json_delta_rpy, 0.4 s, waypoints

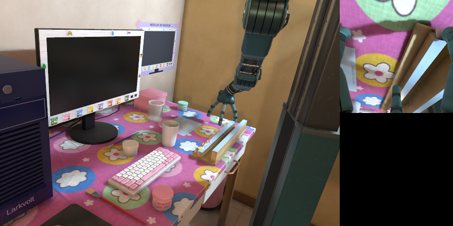R 105 -528 45, 4 11 -99, -82 57 3, 148, tips 0 -84 152, 73 42 152, -73 42 153. Base. Camera 188 798 548, 14 -92 -36, -98 -19 11

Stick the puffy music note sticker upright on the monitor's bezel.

{"arm": {"position": {"x": -0.9, "y": -0.7, "z": 1.5}, "rotation": {"roll": 0.0, "pitch": 0.0, "yaw": -0.1}, "thumb": {"thumb_x": 0.0, "thumb_y": 0.0, "thumb_z": -0.1}, "index": {"index_x": -0.9, "index_y": -0.9, "index_z": 0.7}, "middle": {"middle_x": -0.2, "middle_y": -0.4, "middle_z": 0.1}}, "base": {"forward": -0.1, "left": 0.0, "turn_left": 0.0}}
